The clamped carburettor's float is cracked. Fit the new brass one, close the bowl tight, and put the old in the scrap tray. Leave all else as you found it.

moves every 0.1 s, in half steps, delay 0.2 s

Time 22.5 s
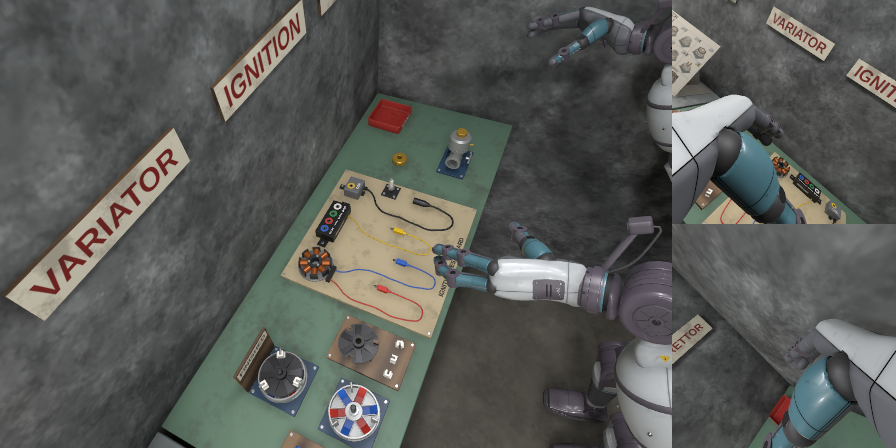C554 R612644478407537496497502600119t521486652i530630654m506630655e714717405 L550652348468547583594503534119t521513652i530370654m506370654e639711246

hold
B501501500
B503504500
B505508500
B508513500
B510518500
B513522499
B515525499
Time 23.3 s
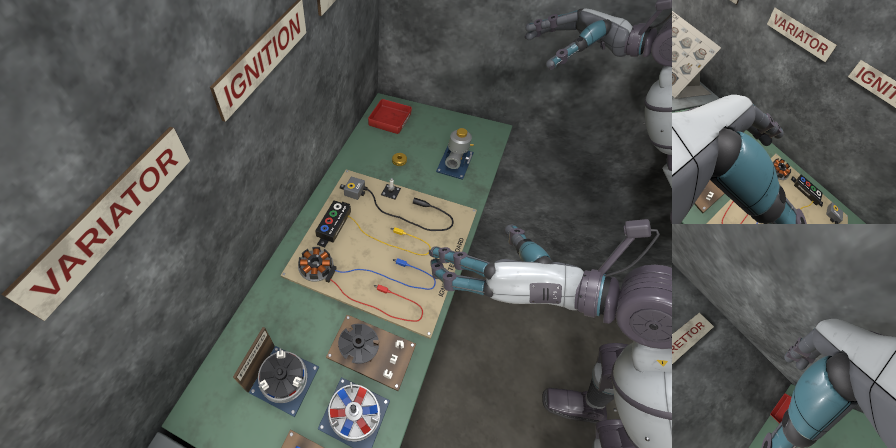C554 R610644475407536496496502600119t521486652i530630654m506630655e711717402 L547652346468547583594503534119t521513652i530370654m506370654e636711243

B518528499
B519530500
B521533499
B522535499
B523537499
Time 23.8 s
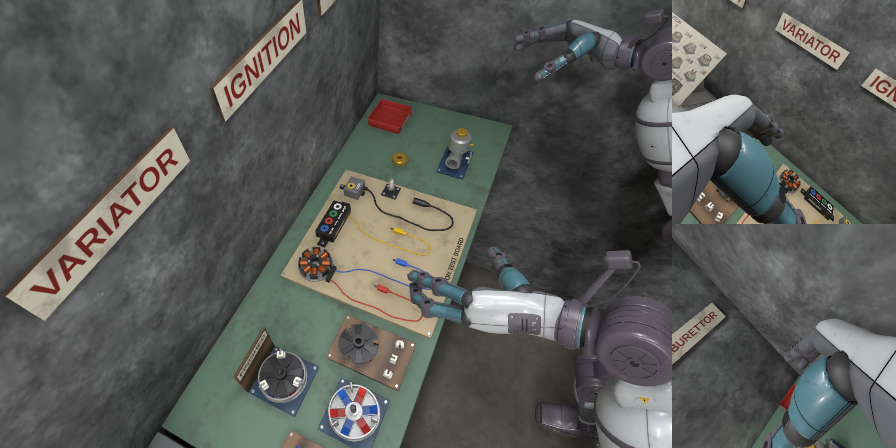C554 R599644464407536496497502600119t521486652i530630654m506630655e701717390 L537652335468547583594503534119t521513652i530370654m506370654e625711232

B524539500
B524540499
B524539499
B524539499
B524538500
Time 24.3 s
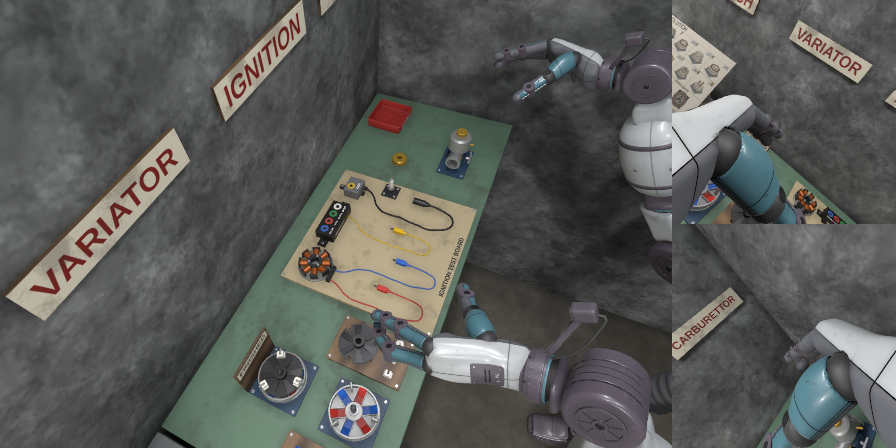C554 R584644447407537497497502600119t521486652i530630654m506630655e685717373 L521652318469547583594503534119t521513652i530370654m506370654e609711215

B523537499
B522535499
B521534499
B519531500
B517528500
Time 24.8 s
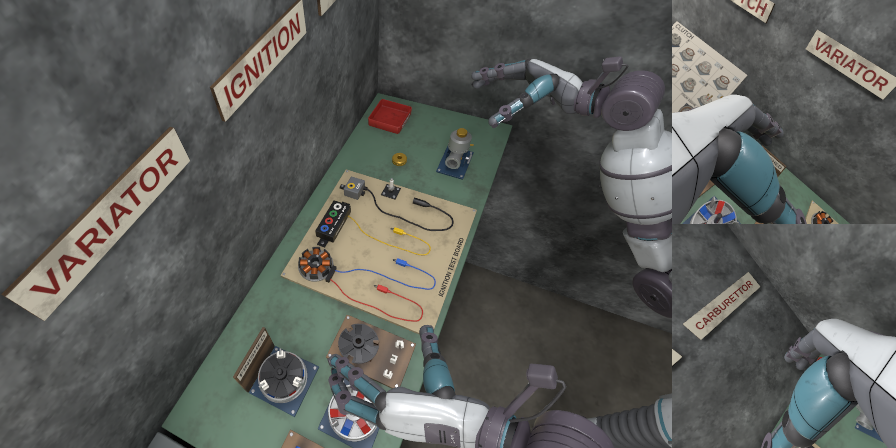C554 R568644430407537497497502600119t521486652i530630654m506630655e669717356 L505652301469547583594503534119t521513652i530370654m506370654e593711198

B515524499
B513521499
B510517500
B508513500
B505508500
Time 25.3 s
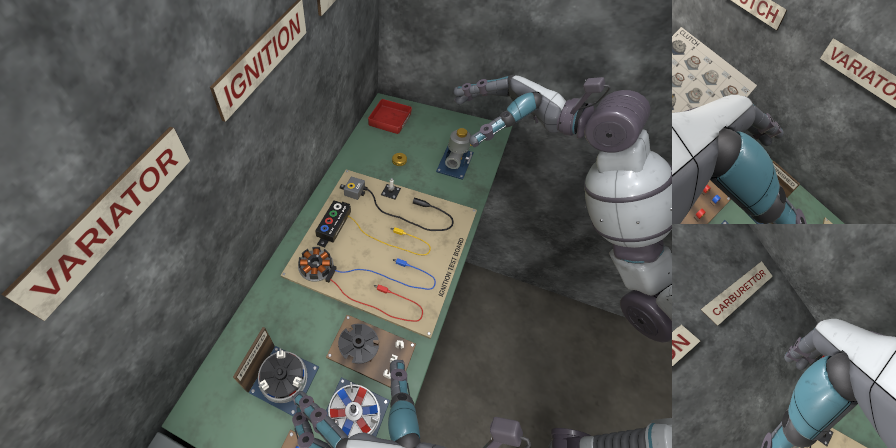C554 R557644418407537497498502600119t521486652i530630654m506630655e658717344 L493652289469547583594503533119t521513652i530370654m506370654e582711186

B503504500
hold
hold
hold
hold
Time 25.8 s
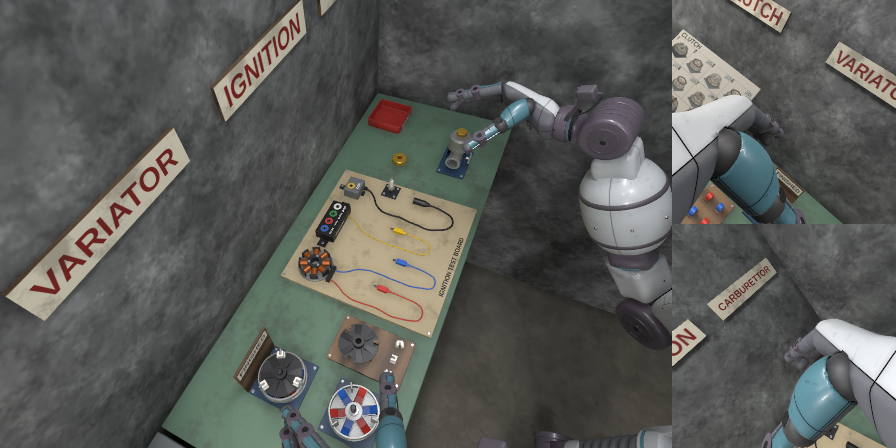C554 R554644415407537497498502600119t521486652i530630654m506630655e655717341 L490652286469547583594503533119t521513652i530370654m506370654e578711182

hold
hold
Ri501500500
Ri502500500m501500500
Ri503500500m502500500
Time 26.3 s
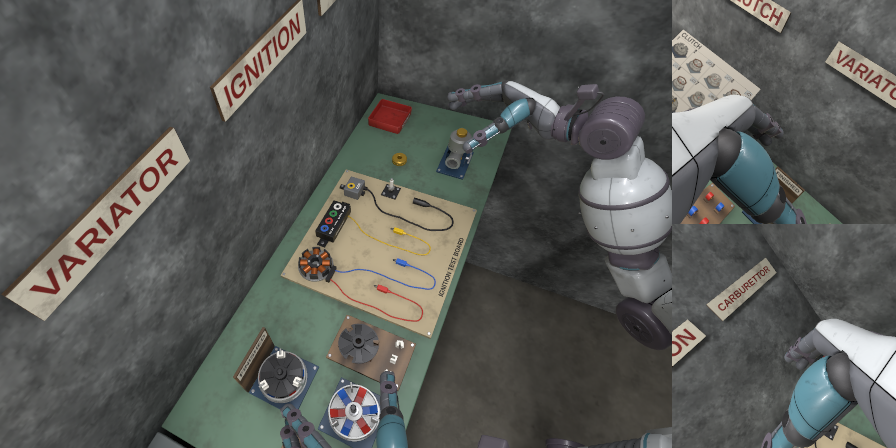C554 R554644415407537497498502600119t521486652i530630654m506630655e655717341 L490652286469547583594503533119t521513652i530370654m506370654e578711182

Rm503500500
hold
hold
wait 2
R506510520501502488500t500502501i501495501m500498500
R512524543501502477500t500505501i501491501m500494500
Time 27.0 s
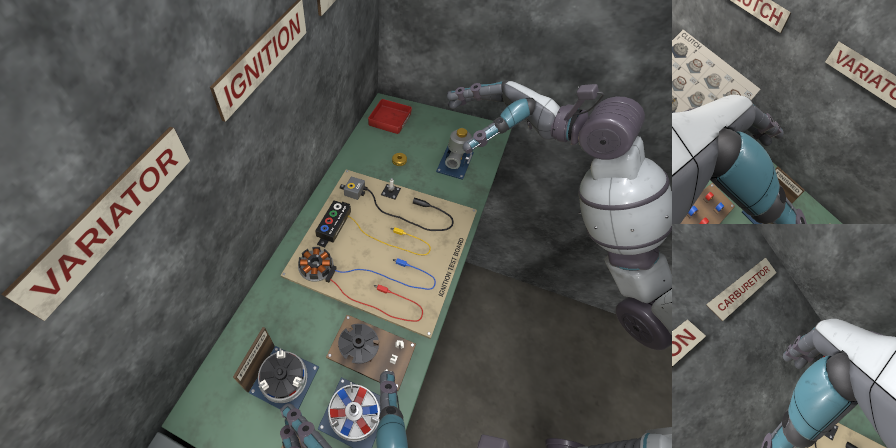C554 R554644415407537497498502600119t521486652i533629654m509630655e655717341 L490652286469547583594503533119t521513652i530370654m506370654e578711182

R517536570501504463500t500509501i500489500m500491500
R521546586500504454500t500511501i500490500m500489500
R529552591500506445500t500511501i500490500m500489500
R535560590500506441500i500490500m500489500
R542562586499508439500i500489500m500489500
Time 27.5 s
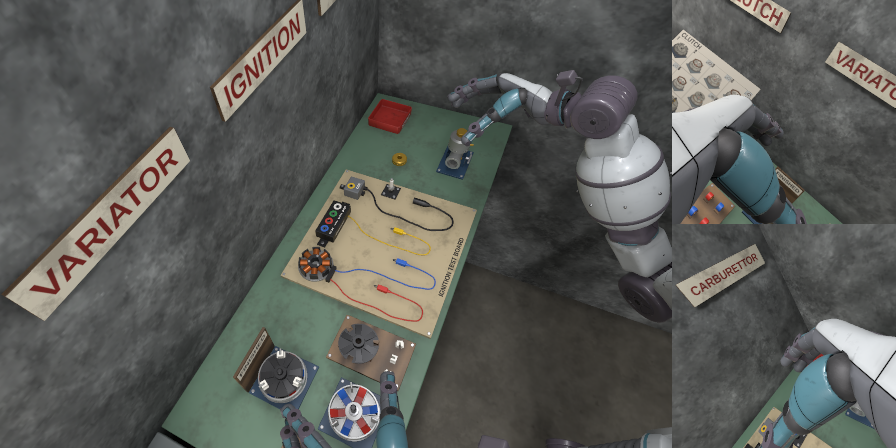C554 R558652428418558499500502600105t521494653i533617654m509621654e660711357 L490652286469547583594503533119t521513652i530370654m506370654e578711182

R548564581499508439500t500502498i500490500m500489500e546428593
R551564582498508437500t500505499i500489500m500489500e544424590
R547564584497506440500t500508499i500489500m500489500e532422585
R542558582496506446500t500510500i500489500m500489500
R535556574496506450500t500511500i500495500m500489500
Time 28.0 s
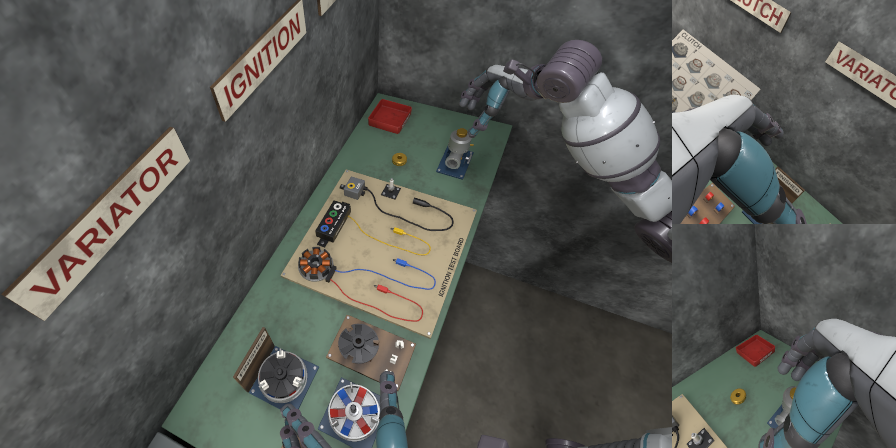C554 R571670450460592502508501600077t522504653i534600655m509603655e671693382 L490652286469547583594503533119t521513652i530370654m506370654e578711182

R525542559498506462500t500511500i500495500m500495500
R517528541499504473500t500511500m500495500
R509514520t500511500
R503504505502500495500t500510499i500494499m500493499
Rt500499500i500499500m500499500
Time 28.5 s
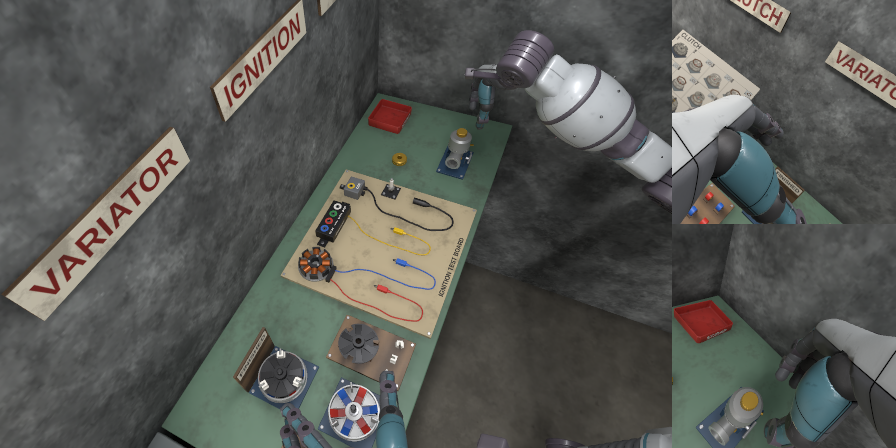C554 R581683468498600500513501599049t522520653i534589655m509590655e673679397 L490652286469547583594503533119t521513652i530370654m506370654e578711183

Rt500499500i500501500
R497502499t500500501
R487514500
R474526503t500502500
R465536503
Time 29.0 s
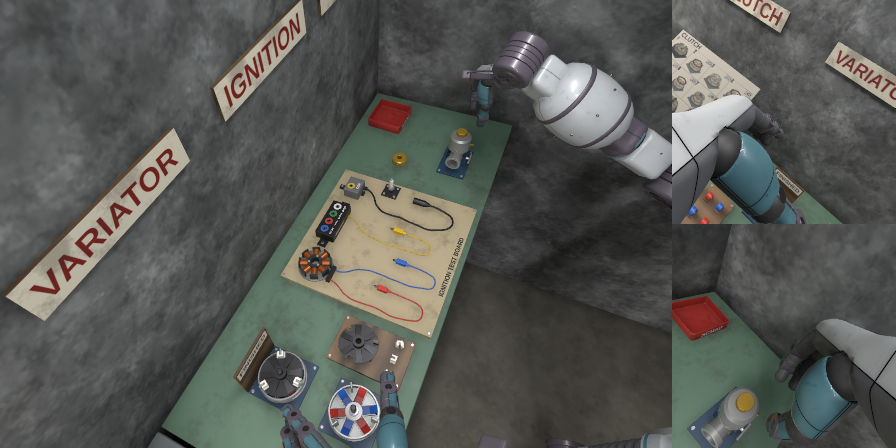C554 R581684469500600500513500599042t522526653i534588654m509587654e673678398 L490652286469547583594503533119t521513652i530370654m506370654e578711183

R465538503e485504501
R476538502e492504498
R486532503e497506495
R494528501
R499526498t500502500i500499500m500498500
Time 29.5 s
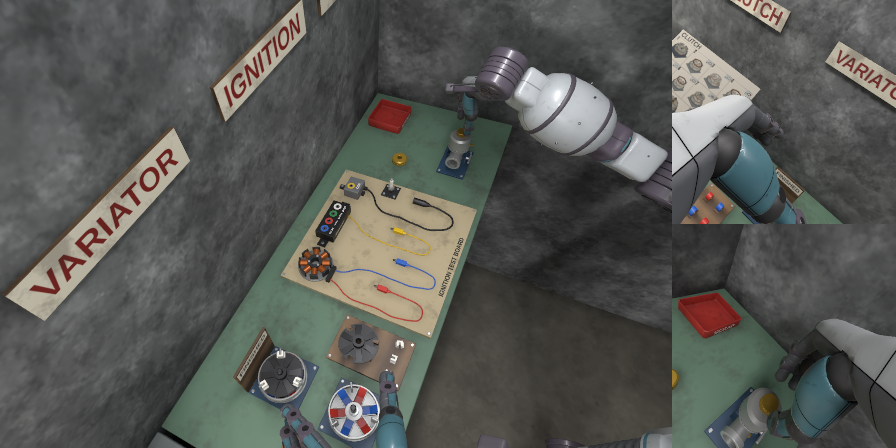C554 R574693469501600500513500599040t522528653i534588654m509588654e669679398 L490652286469547583594503534119t521513652i530370654m506370654e578711183

R500516500t500505500i500495500m500495500
R500508500
Rt499505500i500495500m500495500
Rt499504500i500495500m500495500
Rt500504500i500495500m500495500
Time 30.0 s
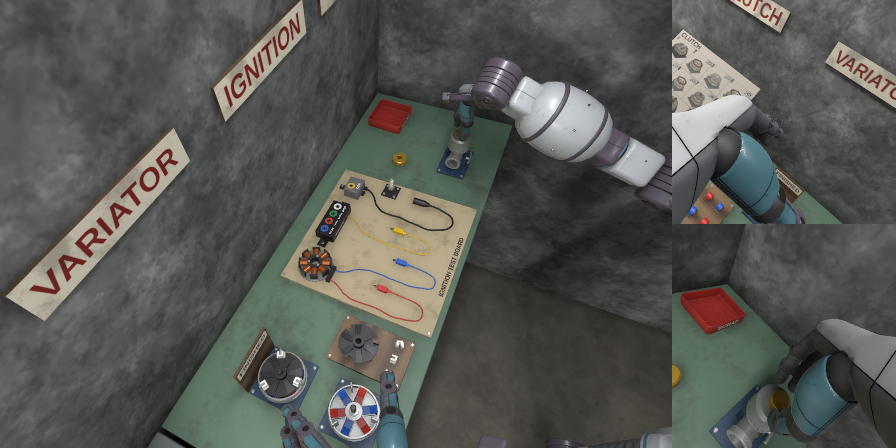C554 R573698469500600500513500599032t522531653i534584655m509584655e669680396 L490652286469547583594503533119t521513652i530370654m506370654e579711182

Rt500499500i500495500m500495500
R500500500500502500500i500495500m500495500
Ri500495500m500495500
Ri500495500m500495500
Rt500502500i500499500m500499500
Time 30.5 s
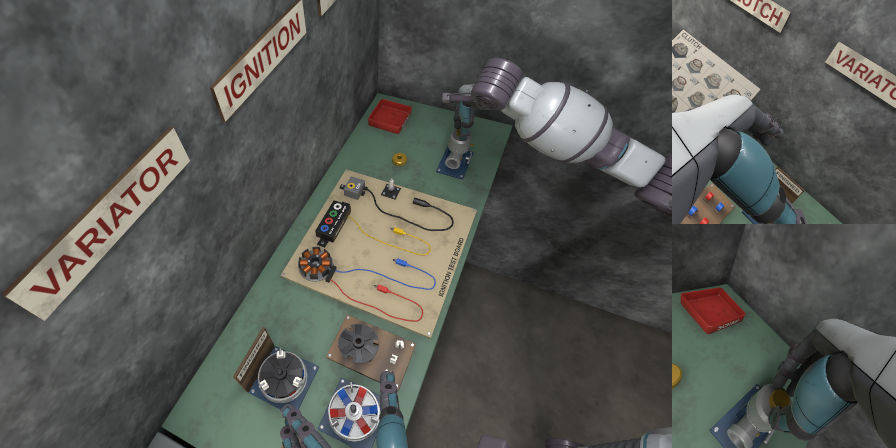C554 R573698469500600500513500599023t521533653i534577655m509576655e669681396 L490652286469547583594503533119t521513652i530370654m506370654e579711182

R500500500t500506499i500499499m500499499
Rt501509498i499497499m500498498
Rt501510498i499496499m500496498
Ri499496499
Rt501509498i499495498m500495498
Ri499494498
hold
Rt500507499i500496499m500497499
R499502498t500502500i500499500m500499500
R495502496500498500500t500499500i500501500m500501500
hold
Rt500505499i500498499m500498499
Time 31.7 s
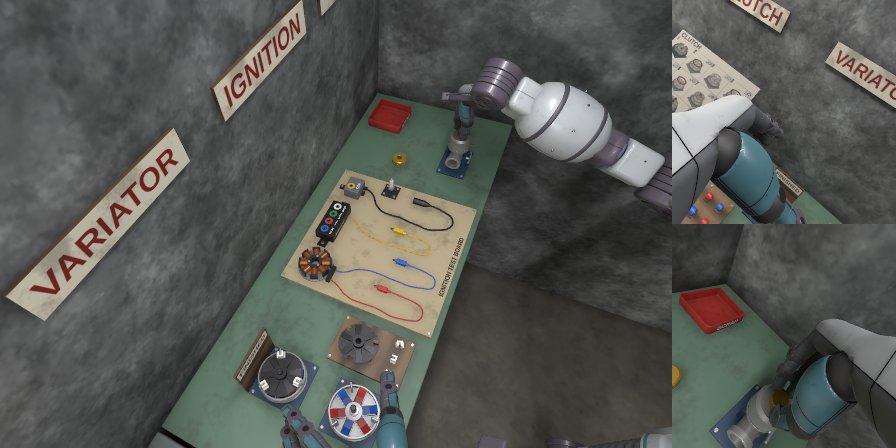C554 R573698469500600500514500599019t521535653i534574655m509574654e669681396 L490652286469547583594503533119t521513652i530370654m506370654e579711182

Rt501511498i499494499m500495498
Rt501517496i499492498m499492497
Rt502517495i498491497m499490496
Rt501516496i498491497
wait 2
R499508498t503525492i498487495m500486494
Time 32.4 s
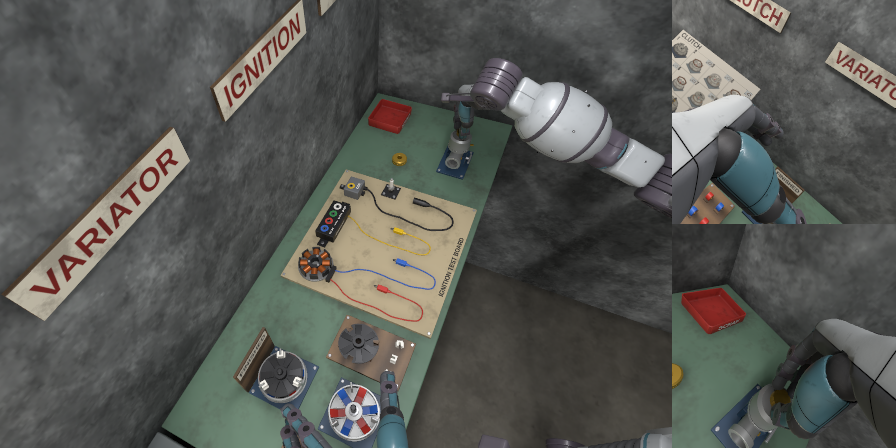C554 R573698469500600500513500599016t521538653i534575655m508575654e669681396 L490652286469547583594503533119t521513652i530370654m506370654e579711182

R500510500t504534487i497482493m499482492
Rt504535486m499481491
Ri497482493
R500516500498488501500t504527489i498487495m500483492
R500516500498474501500t504525490
R499516498500466500500
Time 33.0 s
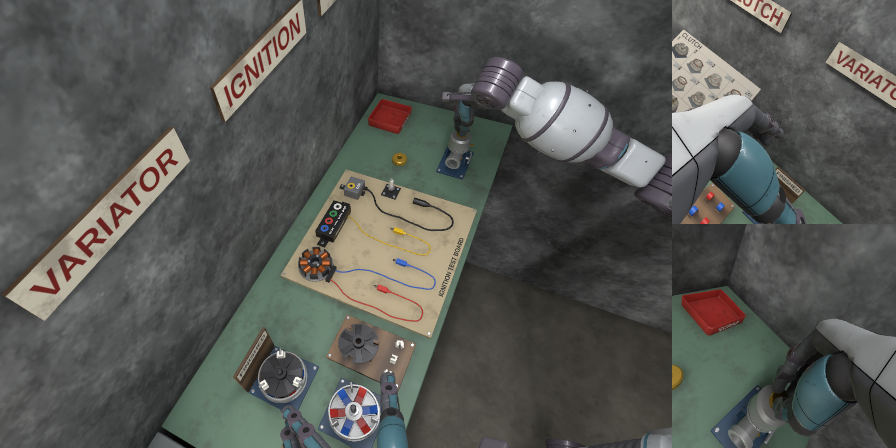C554 R573697469500600501512499599005t521546651i533569653m508574655e669680396 L490652286469546583594503533119t521513652i530370654m506370654e579711182

R499516498500460500500t504526489i497488495m498482491e543490495
R500516500500450500500e550484496
R500514500500440500500
R500514500500424500500
R500514500500408500500
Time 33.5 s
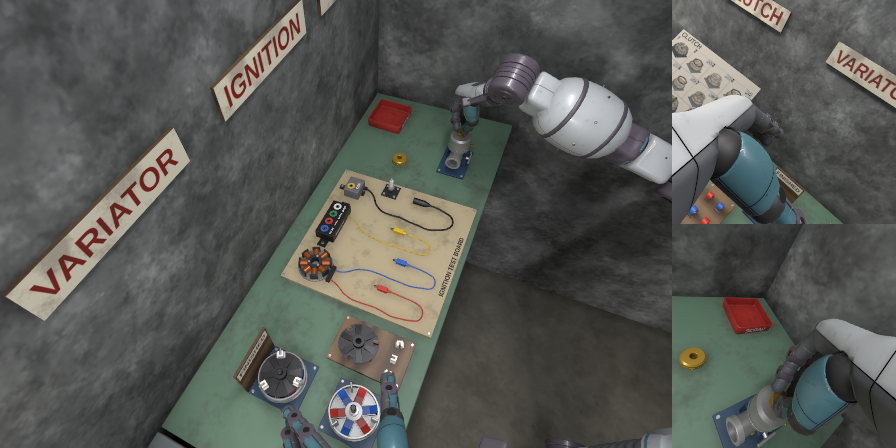C554 R573697469500600500475500597004t522547651i533569653m508574655e678678396 L490652286469546583594503533119t521513652i530370654m506370654e579711182

R501512502501402502500
R501512502501404502500
R501512502501408502500
R499510503501410502500
R499510503501410502500
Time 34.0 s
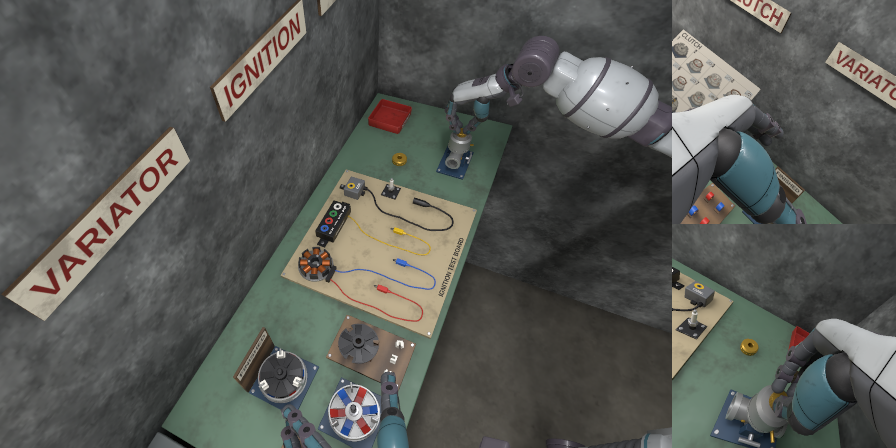C554 R573697468501600500412501548004t522546651i533569653m507573655e689668399 L490652286469546583594503533119t521513652i530370654m506370654e579711182

R499510503501410502500
R497510504501406502500
R497510504501402502500
R495512503501402502500
R495512503500406500500
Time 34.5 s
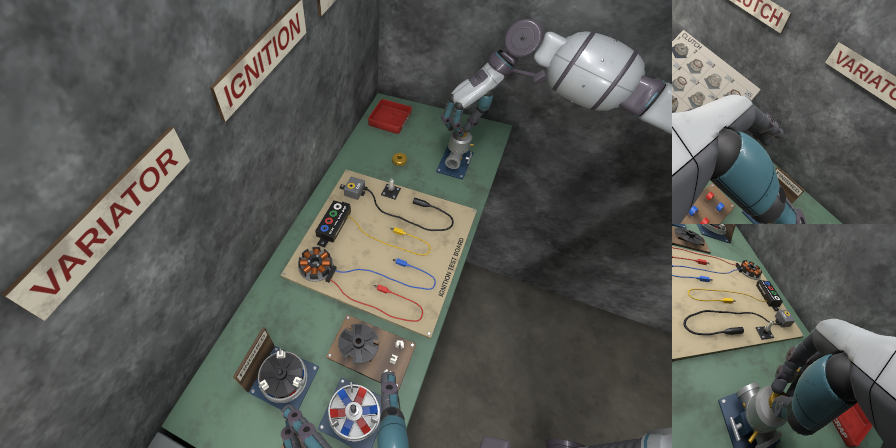C554 R573698468500600501405500468004t522546651i533569653m507573655e683656409 L490651286469546583594503533119t521513652i530370654m506370654e578711183

R495512503500412500500
R495512503500422500500
R495512503501436502500t502527488
R495512503501460502500t501519492i498494497m500491494
Rt499501499i500506500m501503498
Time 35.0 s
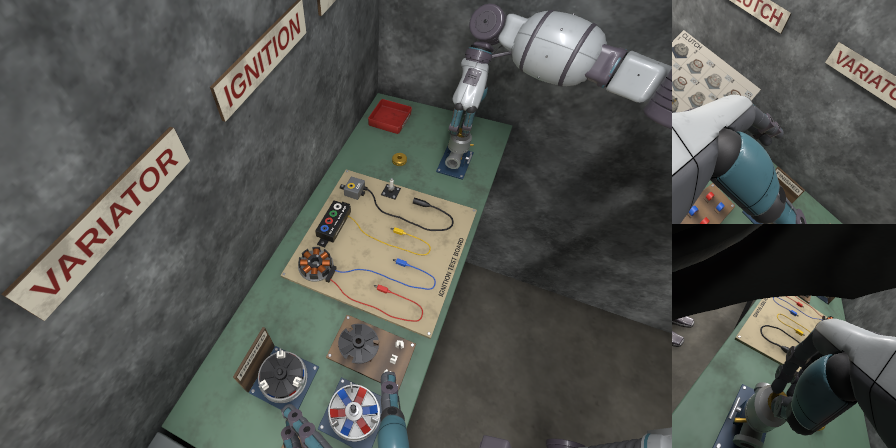C554 R574697469501600500456500410004t524546651i534569653m507572655e663642421 L490651286469547583594503534119t521513652i530370654m506370654e578711183

Rt498486502i501515502m501512500
R496512500498504501500t497483502i501516502m502514500
R496510500498526501500t496480503i500516502m501511501e521524489
R498510501498554501500t496479503i499506500e543552475
R502512504498576501500t496481503i499501500m500501501e563568461
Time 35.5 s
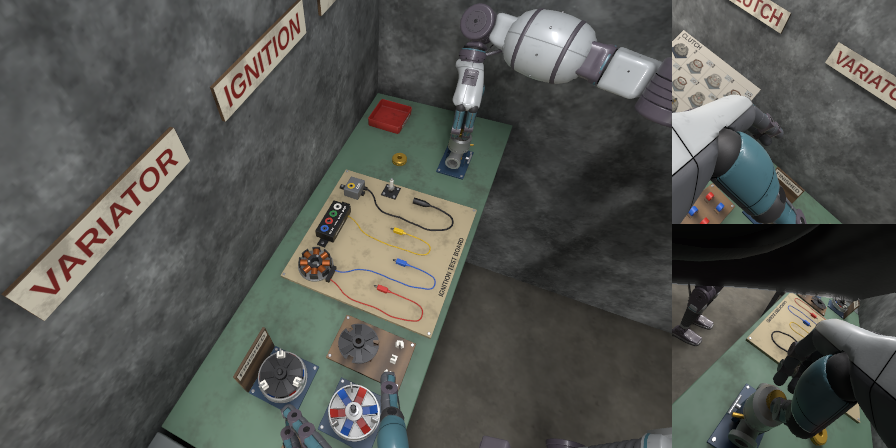C554 R573697468500600500464500407021t524542650i534584654m509584654e659640422 L490651286469546583594503534119t521513652i530370654m506370654e578711183

R505502504498586501500t499495500i500498500
R505496502498594501500t501504500m500499500
R504496498498600501500t501507500
R502498499498602501500
R503500501500598500500
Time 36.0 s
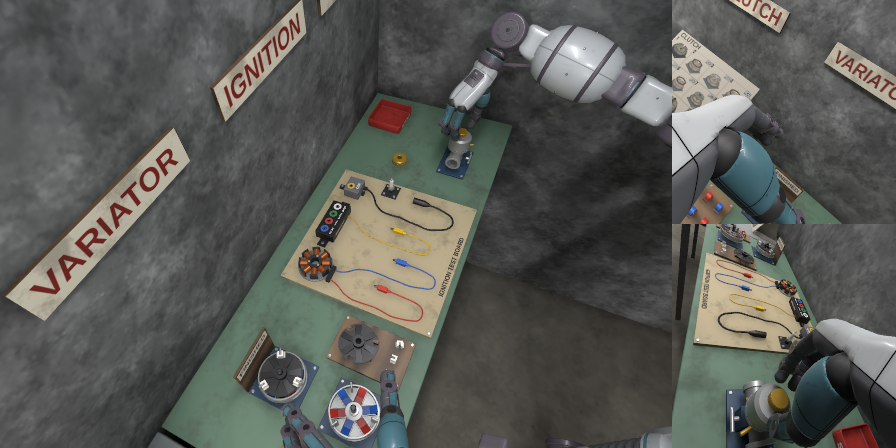C554 R573699469501600500411501455040t521526653i534586654m509586655e674654413 L490651286469546583594503533119t521513652i530370654m506370654e578711182

R503502501501594502500
R502502499501592502500t500501500e536544453
R499500498501592502500
R499500498500594500500
R497502499500594500500e478544476
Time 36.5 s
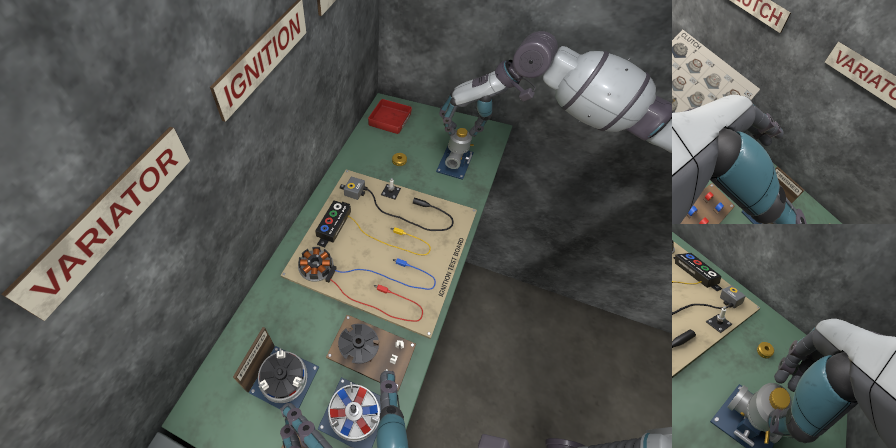C554 R573699469501600499408501539035t521530654i534586654m509586654e688666400 L490652286469547583594503533119t521513652i530370654m506370654e578711182

R497502499500598500500t500504499i500498500m500497500
R497502499501604497500t500506499i500496500m500495500
R499502498501602497500t500505500i500496500
R497500499501590497500t500503500i500496500m500495500
R497500499501568497500t500503500i500496500m500495500
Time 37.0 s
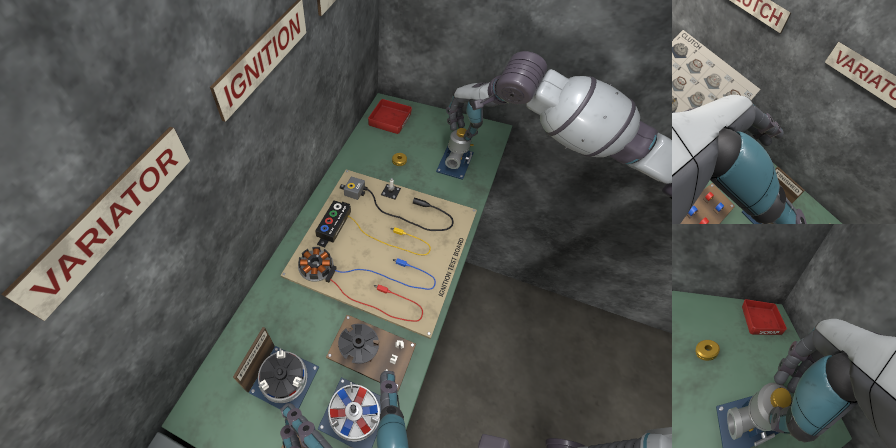C554 R573699469499600499473501596028t521534653i534583654m509582654e681677395 L490652286469547583594503534119t521513652i530370654m506370654e578711183

R498498501501536497500t500499500i500496500m500495500
R500500500501512497500i500496500m500501500
Ri500496500m500501499
Ri500496500
Rt500503500i500499500m500498500
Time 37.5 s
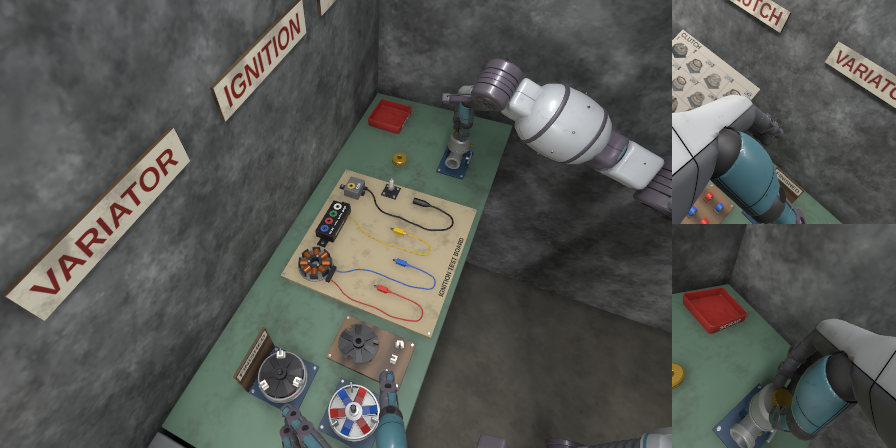C554 R573698469499600500513500599023t521534653i534577654m509579655e669682395 L490652286469547583594503533119t521513652i530370654m506370654e578711183

Rt501512497i499496498m499494498
R500502500500490500500t501512497
R500500500500462500500t501512497i499495498m500494498
R503500501500432500500t501512497i499494498e566478496
R503500501501410502500t501513497m500494498
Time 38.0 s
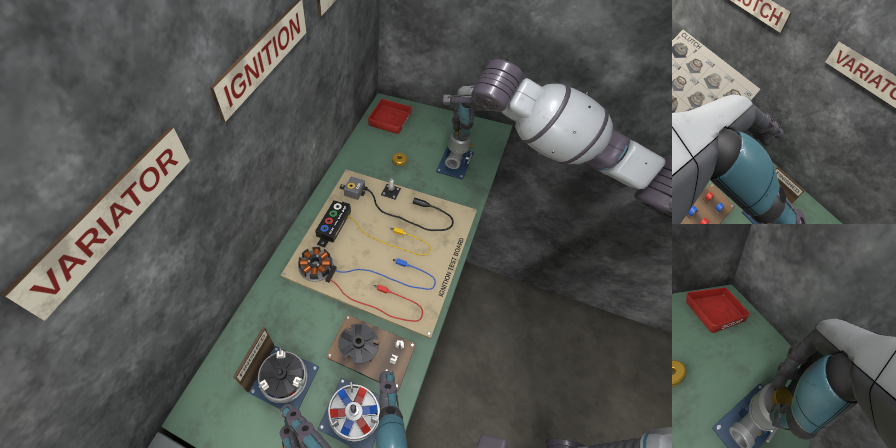C554 R573699469500600500507500600019t522537653i534576654m508577654e669681395 L490652286469547583594503533119t521513652i530370654m506370654e578711182

R503498501502398504500t500514496
R501498502502398504500t500515495i499493498m499493497
R501498502502402504500
R500496504500406504500t500515496
R500496504500408504500i499494498
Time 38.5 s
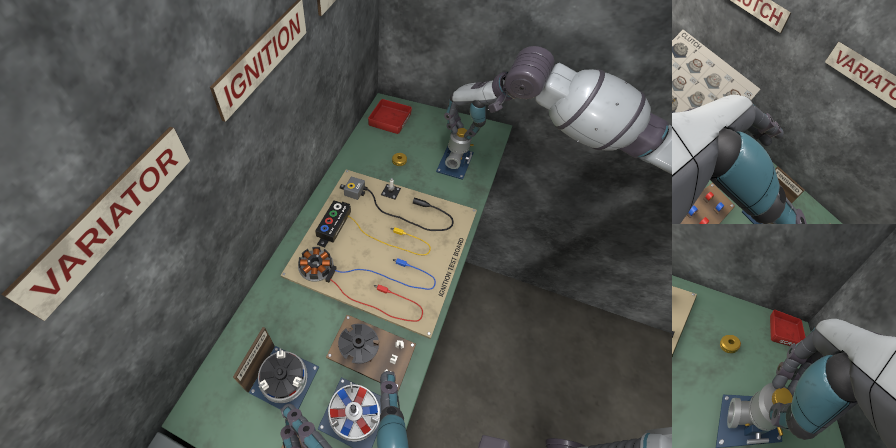C554 R573699468502600500431501572018t522537653i534575654m508577654e686673396 L490652286469546583594503533119t521513652i530370654m506370654e579710182

R498496505499408503500
R497496504499408503500
R497496504501406502500t498514496
R495496503501402502500
R495496503501398502500
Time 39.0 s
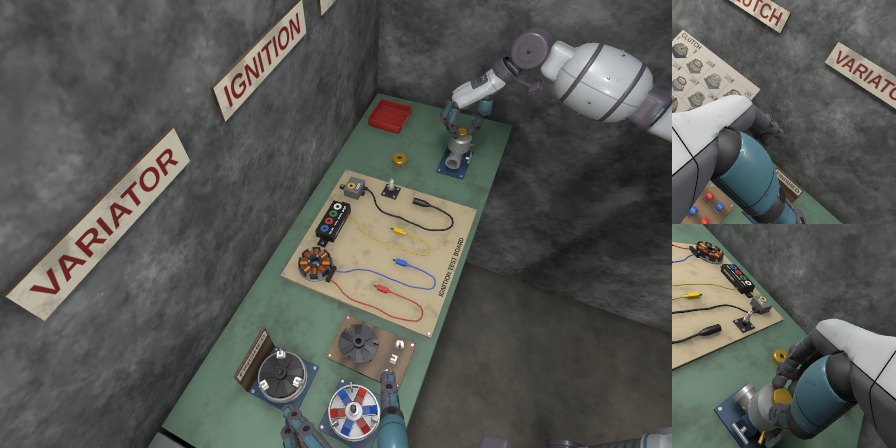C554 R573699468500600500400500496018t523537653i534575654m508576654e687661404 L490651286469547583594503533119t521513652i530370654m506370654e579710182

R495496503500400500500m501495498
R494496501500406500500
R494496501500414500500
R493498499500424500500e424444536
R494496501500446500500e448454526
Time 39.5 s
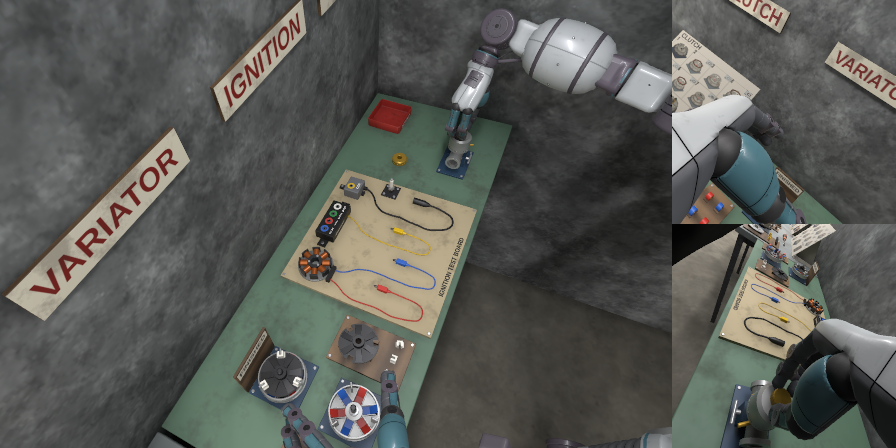C554 R574699469500600500439500421018t523536653i534575654m509576653e670647418 L490651286469547583594503534119t521513652i530370654m506370654e579710183

R496496500500474500500
hold
hold
R500500500
hold
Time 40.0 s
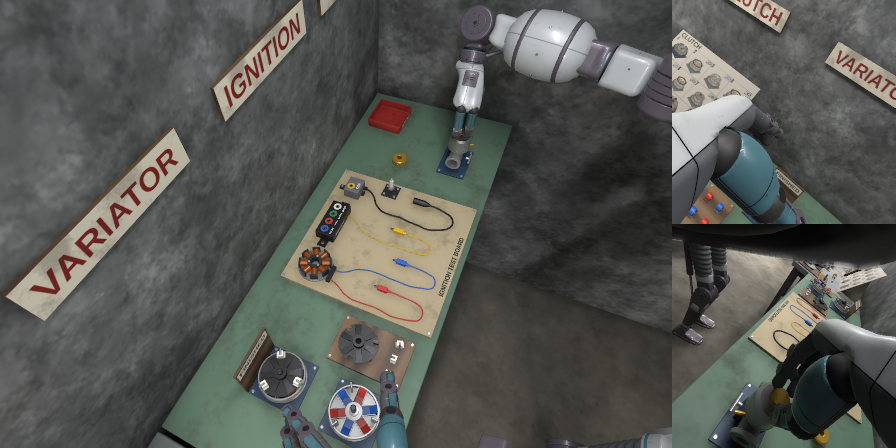C554 R573699469500600500467500406018t521537653i534576654m509575653e659638423 L490651286469547583594503533119t521513652i530370654m506370654e578711183

hold
hold
hold
R500500500
hold
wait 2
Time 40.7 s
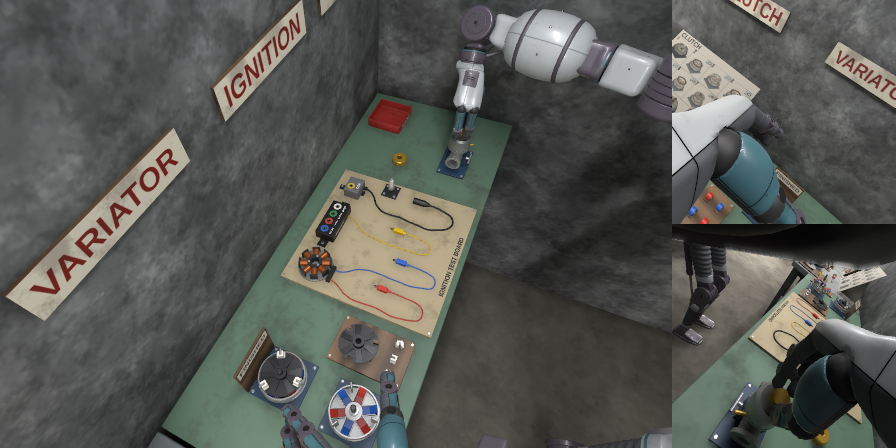C554 R574699469500600500467500406018t521538652i534576654m509575653e659638423 L490652286469547583594503533119t521513652i530370654m506370654e578711183

R497500499t500509498i499495499m500498499
R495500498t500502500i500499500m500499500
Rt500499500i500501500m500501500
R497500499500504500500
R497500499499528498500i500501500m500501500e519534485
R500500500499554498500t500500499i500501500m500502500
R504502500498574501500t500497500i500504500m500504500
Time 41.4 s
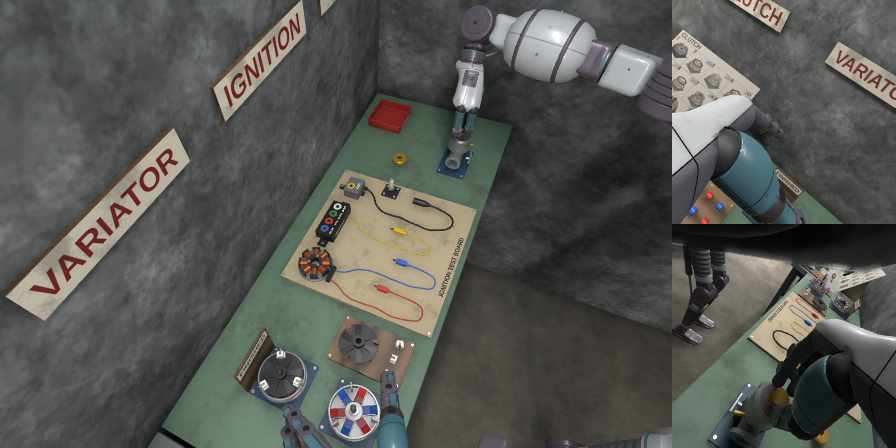C554 R573699469500600500466500406021t521535653i535578654m509576653e659638423 L490652286469547583594503533119t521513652i530370654m506370654e578711183

R504498500498586501500t501495500i500507500m500507501
R506498499498594501500t501495500i499506500m500507501
R504498500500600500500t501497500i499504500
R503498501500602500500t501500500
R502500499499598503500e562556442
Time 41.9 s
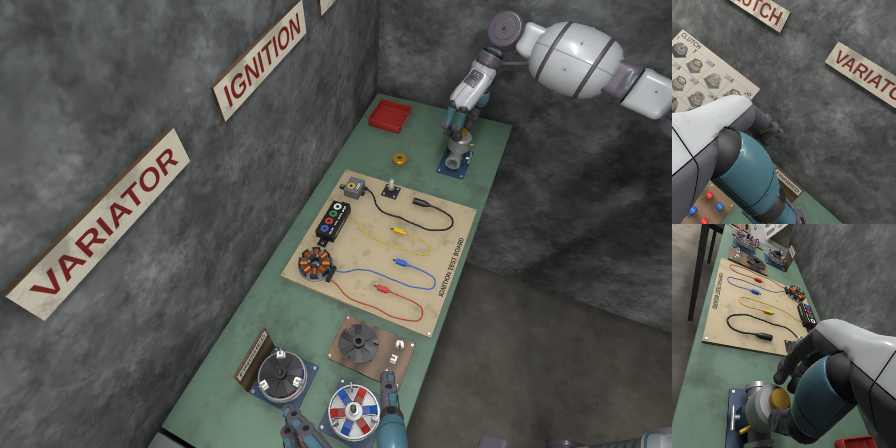C554 R573699469501600500415500447033t521530653i534584654m509583654e675652414 L490652286469547583594503533119t521513652i530370654m506370654e578711183

R502500499499594503500
R502500499500590500500m500501500
R500500500500588500500e519538464
R497502499500588500500
R496504497500590500500
